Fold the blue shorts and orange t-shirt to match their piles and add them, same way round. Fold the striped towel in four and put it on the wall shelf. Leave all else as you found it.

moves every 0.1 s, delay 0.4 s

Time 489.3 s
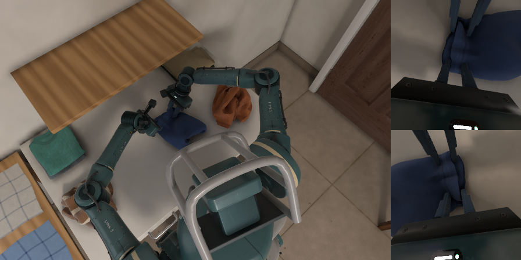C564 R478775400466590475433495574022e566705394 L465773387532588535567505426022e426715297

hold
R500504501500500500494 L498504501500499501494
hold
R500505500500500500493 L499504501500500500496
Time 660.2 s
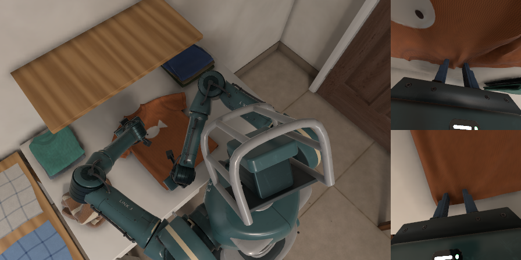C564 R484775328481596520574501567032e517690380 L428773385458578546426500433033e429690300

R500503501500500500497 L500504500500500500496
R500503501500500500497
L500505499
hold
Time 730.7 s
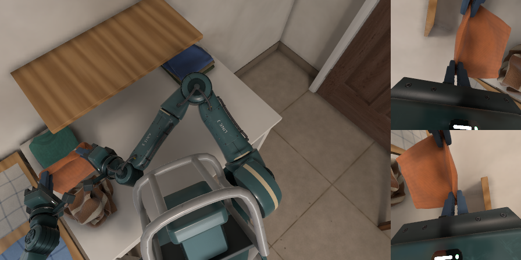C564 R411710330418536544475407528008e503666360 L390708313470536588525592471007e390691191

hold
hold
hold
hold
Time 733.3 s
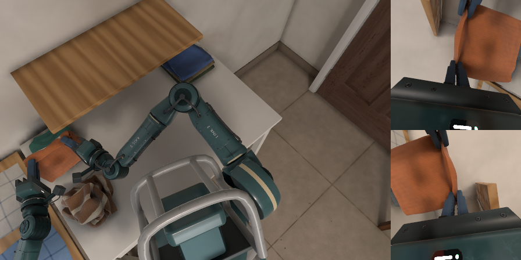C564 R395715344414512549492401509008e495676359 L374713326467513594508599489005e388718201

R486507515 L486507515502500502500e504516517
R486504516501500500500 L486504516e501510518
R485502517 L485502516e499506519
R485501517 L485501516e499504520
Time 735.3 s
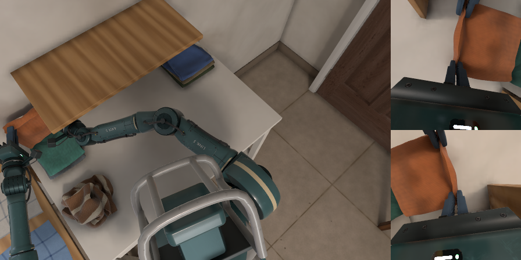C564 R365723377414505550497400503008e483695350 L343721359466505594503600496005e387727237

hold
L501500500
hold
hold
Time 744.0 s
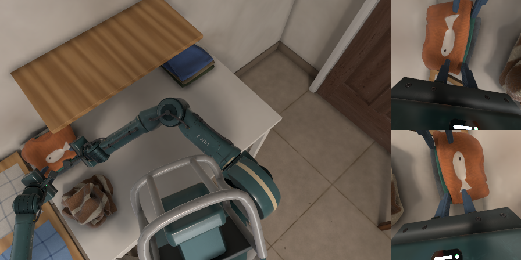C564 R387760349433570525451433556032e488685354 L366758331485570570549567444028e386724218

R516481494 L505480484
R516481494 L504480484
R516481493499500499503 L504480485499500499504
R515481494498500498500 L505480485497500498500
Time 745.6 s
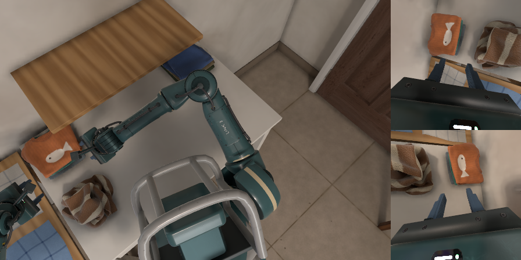C564 R411729340441580515444447564049e507660360 L373728307493579560556553436049e385708203

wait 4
R505501495501498500500 L502500497499499499500
R511503488503497500497 L505499493498499498500
R516505482505496501500 L509498488498500497500
R520507477506495501495e502490494 L512498485498501496500
R521508475506495501500e500490493 L513499484498501495500
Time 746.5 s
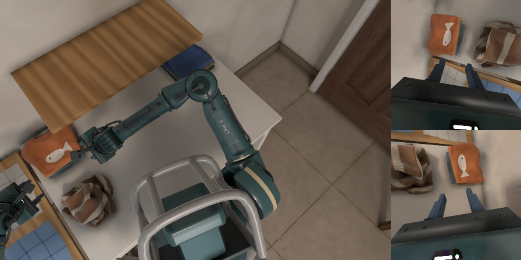C564 R411730340441580515444447564049e508660360 L373728307493580560556553436049e385708203

R520510475506495501500e497493494 L513499484498500495500
R519511476506495501500 L513500484498500495500
R518512477506495501496 L513500484498501494500
R516513477507495501500 L512501484498501494500
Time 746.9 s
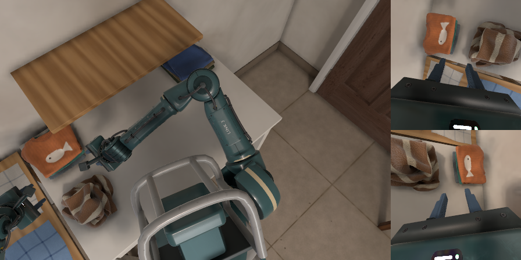C564 R418732331439578517441442556042e508656358 L377727302497582558558548434049e386706198

R515514476507495502500 L512501484497501494500
R513515474507495502500 L512502484497501494500
R511517473508495502500 L512504484497501494497
R509520472508495502500e469509476 L512505484498501493500
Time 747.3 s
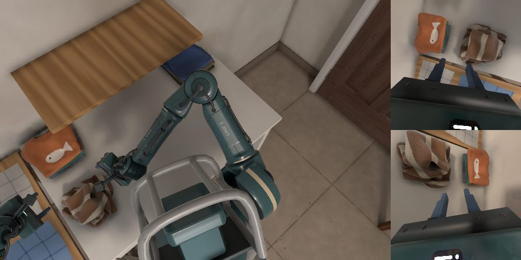C564 R427737321437575520438436545038e505656355 L383727294505583555561541433049e389704192

R507521472508495503496 L512505484498501493500
R505522474506496503500 L513505485498501494500
R503524477505497502496e473527483 L513505486498502494500
R500525481503498502500e477539493 L512505486499501494500
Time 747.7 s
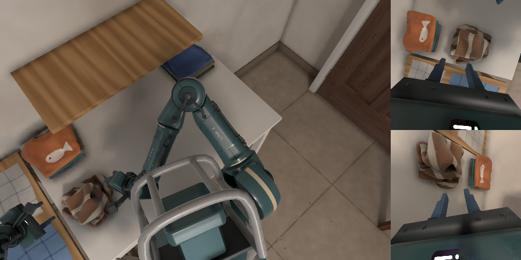C564 R432744309433570523437429533038e494659348 L388728287513585552564533430046e392701186

R499526484e482546499 L512505486500501494500
R499523489501500501500e488543503 L510503489500501495500
R499518493e494535504 L507502492
R499510497500500501500e498518504 L504502496
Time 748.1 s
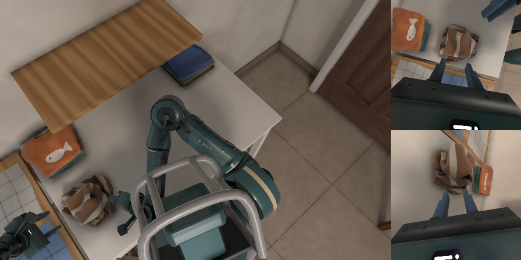C564 R434754298429566525438425523033e481671340 L393731281522584549565525428046e395697180

Re500506502 L502501499500500499500
R500500500 L500500500
hold
R500500500500500500503
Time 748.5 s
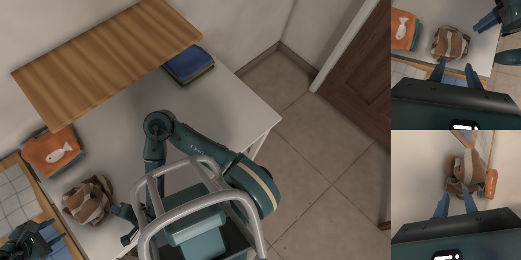C564 R433763294428564526439424522033e478685341 L397732277527583549566521428046e398694176

R499503500e500505502
R497506501500500500508e501512505
R496509502e501514505
R495510503e501513504
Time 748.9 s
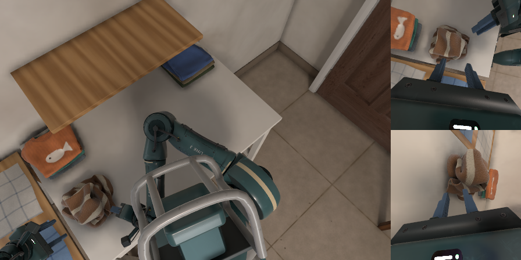C564 R433763294428564526440423522033e478685342 L397732277527583549566521428046e398694176

R493507503e502511505
R492504503e503511506
R491502503e504511507
R489500504e504507507
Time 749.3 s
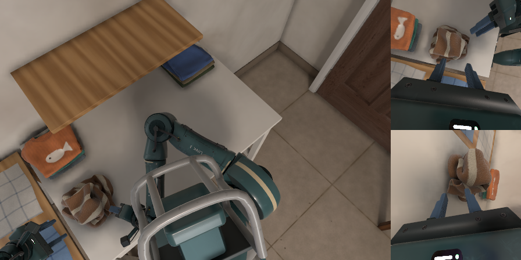C564 R432766294428564526440423522041e478691343 L397732277527583549566521428046e398693176

R488500505500500499500e503502505
R488500504
R489500503
R491499502
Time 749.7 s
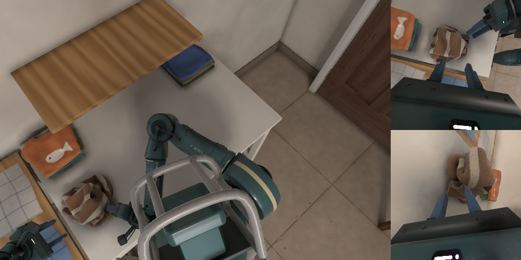C564 R428768296428564526440423522041e480695346 L397732277527583549566521428046e398694176

hold
R499500501
hold
hold
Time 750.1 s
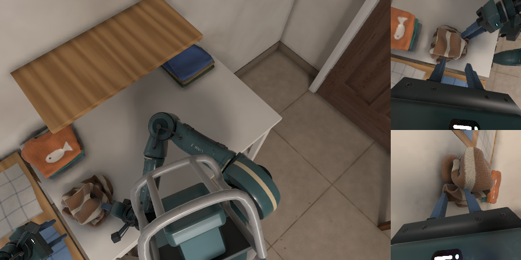C564 R423768298428565526439424522041e480695346 L397732277527583549566521428046e398694176

R500500500500500500490
R499500500500500500490
R499500500500500500490
R500500500500500500490
R500500500500500500490
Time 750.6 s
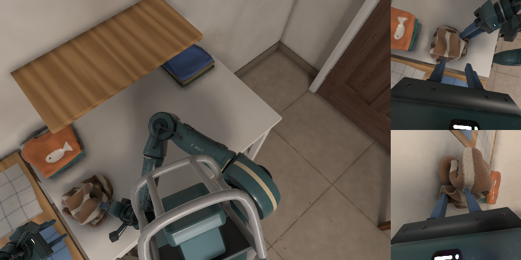C564 R423768298428565526439424522040e480695346 L397732277527583549566521428046e398694176

R500500500500500500490
R500500500500500500490
R500500500500500500494
R500500500500500500495
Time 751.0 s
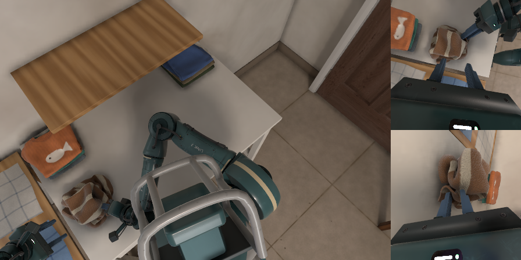C564 R422768298428565526439424522020e480695346 L397732277527583549566521428046e398694176

hold
hold
hold
R500500500500500501490
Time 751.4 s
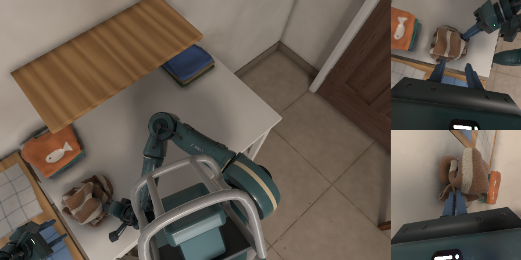C564 R422768298428565526439424522005e480695346 L397732277527583549566521428046e398694176

R500498501
R501492502499501499500
R502483503498502498500
R504473505497502498500
R505466507496502498500
R505464508496502498500e514475512
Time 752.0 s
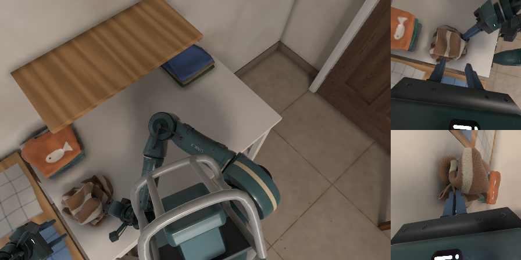C564 R422767298428564526440423522004e481694347 L397732277527583549566521428046e398694176

R505464508495502499500e516475512
R506464508495502499500
R506464509494501499500
R506464509494501500500
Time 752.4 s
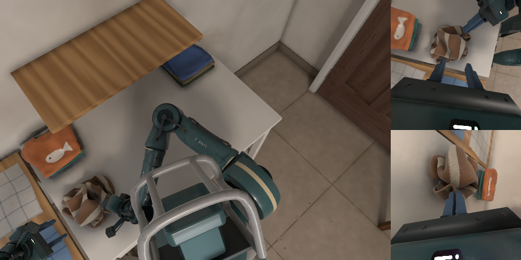C564 R424754301431568525438427528004e486685352 L397732277527583549566521428046e398694176

R507465510494501500500
R507465510493501500500
R508465511493501501500
R508465511493501501500e528486513
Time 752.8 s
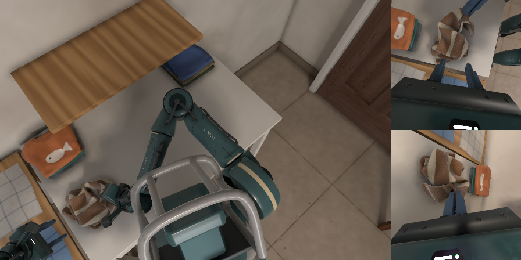C564 R426738304432570520438430535004e495676359 L397732277527583549566521428046e398694176

R508465510493500501500e528487511
R508464510493500501500e528490510
R508464510493500501500e527492509
R508465510493499501500
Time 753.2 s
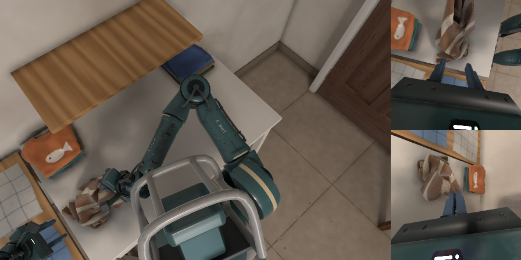C564 R430723309432571514439433542004e507670365 L397732277527583549566521428046e398694176

R508465510494499501500
R508464510494499501500
R508464509494499501500
R509464508494499502500
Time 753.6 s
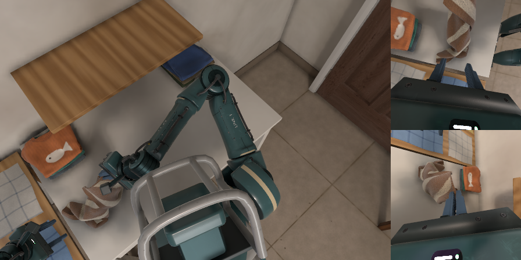C564 R433707313430571506440437549004e519667369 L397732277527583549566521428046e398694176

R509464508494499502500
R508464509495499502500e517495501
R508464509495499502500e515494500
R508463508494499502500e513497501
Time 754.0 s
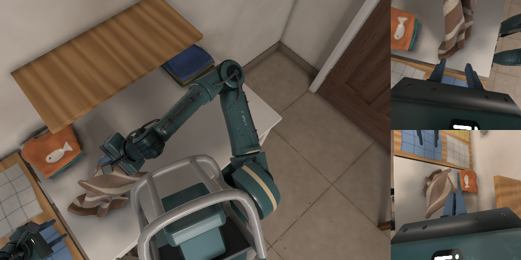C564 R437691317429570499440440553004e528665371 L397732277527583549566521428046e398694176

R508464509494499502500e511498501
R509464509494499503500e510497500
R509463508494499503500e509497500
R509463508494499503500e507496499
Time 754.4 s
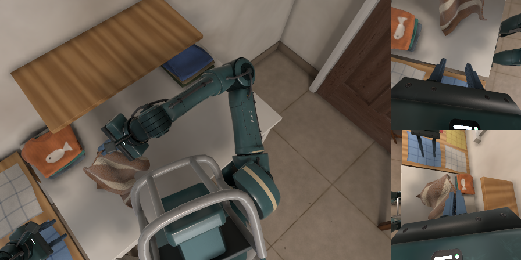C564 R441675321427568492441442557004e534664372 L397732277527583549566521428046e398694176

R508465508495499503500e505496498
R506472506496499502500e503496498
R505481504497499502500
R502490502498500501500
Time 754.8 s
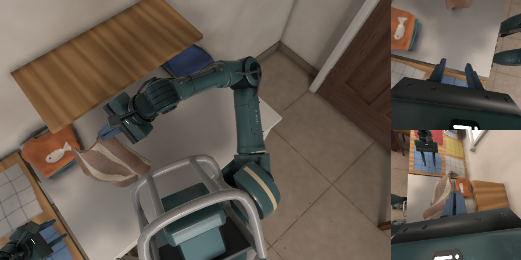C564 R445659325424563485442445560004e538662371 L397732277527583549566521428046e398693176

hold
hold
hold
hold
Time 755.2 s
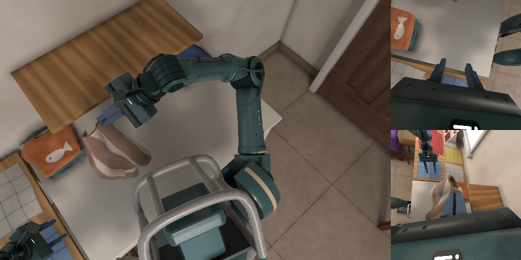C564 R447649328422560481443446562004e539661371 L397732277527583549566521428046e398694176

R500500500
hold
hold
hold
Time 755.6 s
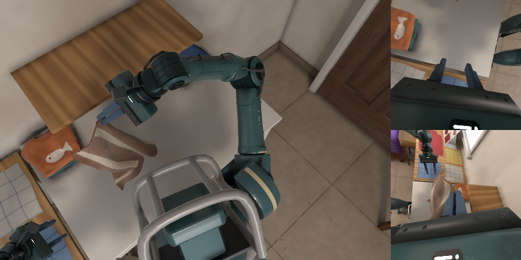C564 R447648328422560481443447563004e539661371 L397732277527583549566521428046e398694176

hold
hold
hold
hold
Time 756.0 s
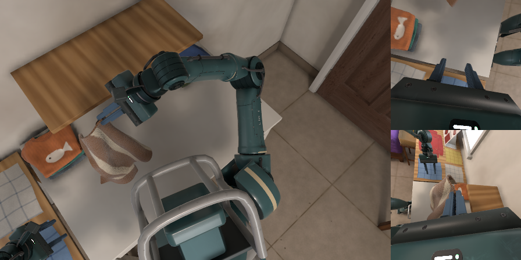C564 R447648328422560481443447563004e539661371 L397732277527583549566521428046e398694176

hold
hold
hold
hold
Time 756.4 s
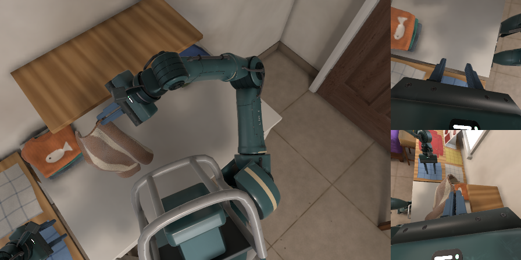C564 R447648328422560481443447563004e539661371 L397732277527583549566521428046e398694176

hold
hold
hold
hold
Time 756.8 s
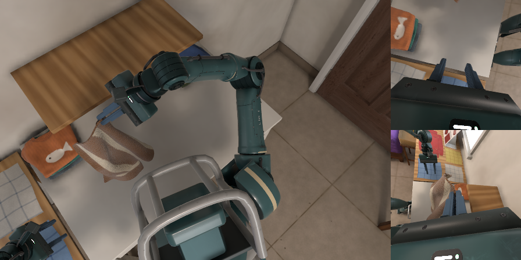C564 R447648328422560481443447563004e539661371 L397732277527583549566521428046e398694176

hold
hold
hold
hold
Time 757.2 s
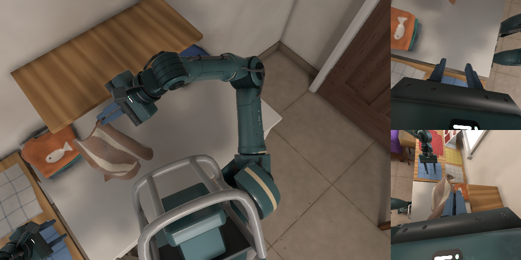C564 R447648328422560481443447563004e539661371 L397732277527583549566521428046e398694176

hold
hold
hold
hold
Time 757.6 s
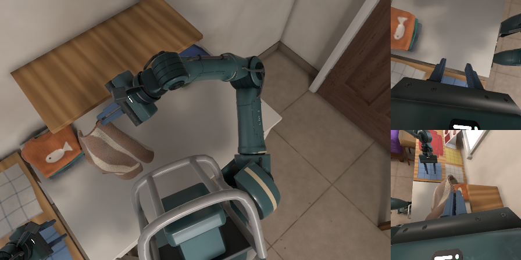C564 R447648328422560481443447563004e539661371 L397732277527583549566521428046e398694176

hold
hold
hold
hold
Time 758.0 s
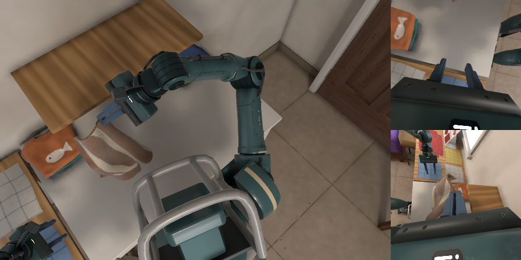C564 R447648328422560481443447563004e539661371 L397732277527583549566521428046e398694176

hold
hold
hold
hold
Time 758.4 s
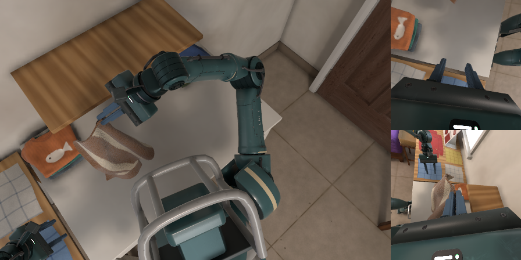C564 R447648328422560481443447563004e539661371 L397732277527583549566521428046e398694176

hold
hold
hold
hold
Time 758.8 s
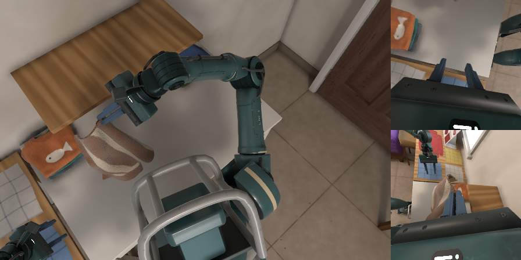C564 R447648328422560481443447563004e539661371 L397732277527583549566521428046e398694176

hold
hold
hold
hold
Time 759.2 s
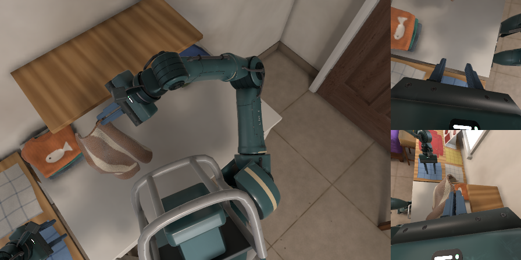C564 R447648328422560481443447563004e539661371 L397732277527583549566521428046e398694176

hold
hold
hold
hold
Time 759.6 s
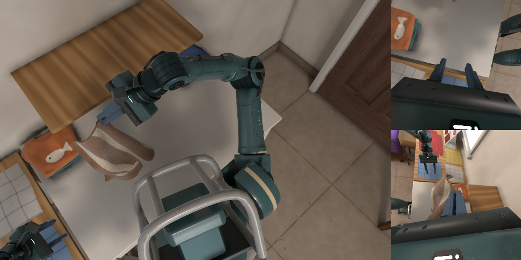C564 R447648328422560481443447563004e539661371 L397732277527583549566521428046e398694176

B500497500
B500492500
B500486500
B500481500
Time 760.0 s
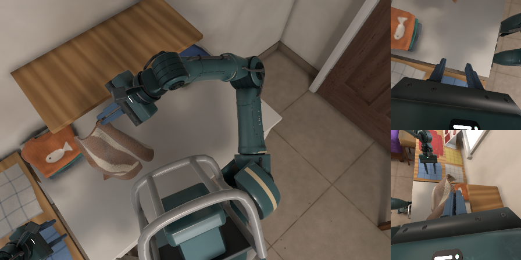C564 R447648328422560481443447563004e539661371 L397732277527583549566521428046e398694176

B500476500
B500472500
B500468500
B500466500
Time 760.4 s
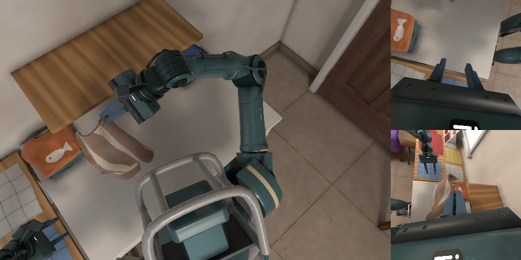C564 R450648331422560481443447563004e543661374 L400732279527583549566521428046e402694180

B500465500
B500465500
B500465500
B500467500
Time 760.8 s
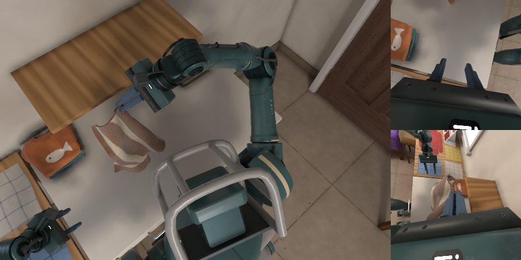C564 R460648339422560481443447563004e553661383 L410732288527583549566521428046e413694189

B500470500
B500474500
B500478500
B500482500
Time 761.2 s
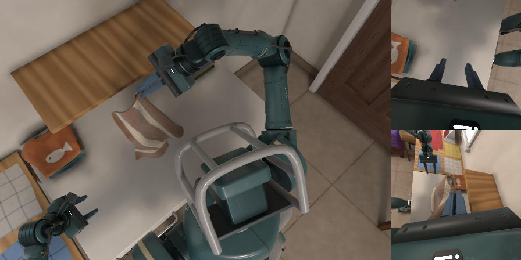C564 R471648349422560481443447563004e565661393 L421732298527583549566521428046e424694199

B500488500
B500494500
hold
hold
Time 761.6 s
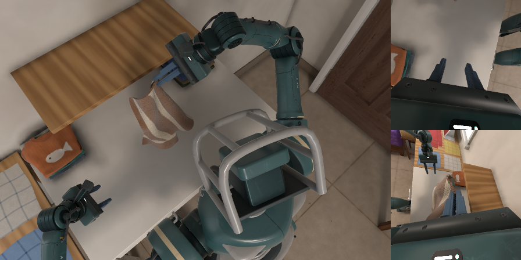C564 R480648356422560481443447563004e572661400 L430732305527583549566521428046e431694206

hold
hold
hold
hold
